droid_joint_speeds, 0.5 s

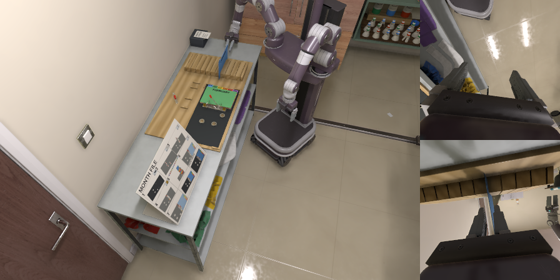R joints 92 41 36 90 -125 -77 9, 227 -449 98, 81 46 -35, -50 86 -4, 20. L joints 7 8 42 96 0 34 -7, 402 228 114, 0 0 -100, 0 100 0, 94. Torso joints 688. Base. Camera 1416 864 1482, -34 -47 -81, -75 65 -6

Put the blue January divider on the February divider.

[-0.11, -0.01, 0.05, 0.04, 0.12, 0.07, -0.06, 0.79, 0.00, 0.00, 0.00, 0.00, 0.00, 0.00, 0.00, 0.00, 0.000, 0.000, 0.000, 0.000]
